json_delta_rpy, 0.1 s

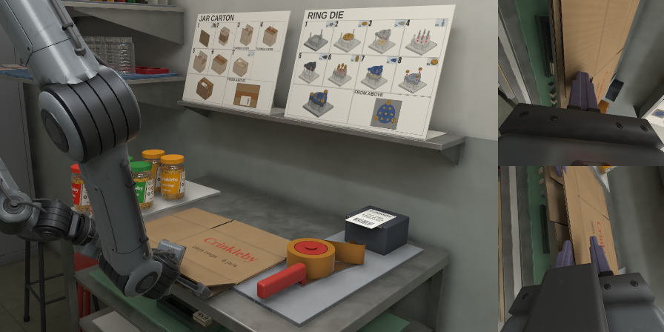R 407 -143 54, 62 70 -36, 47 4 88, 30. L 405 33 25, 84 -9 -54, 54 -5 84, 0. Base. Camera -104 -958 525, 64 72 -26, 75 -66 1

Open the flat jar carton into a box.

{"right": {"position": {"x": 0.4, "y": 0.1, "z": 0.7}}}
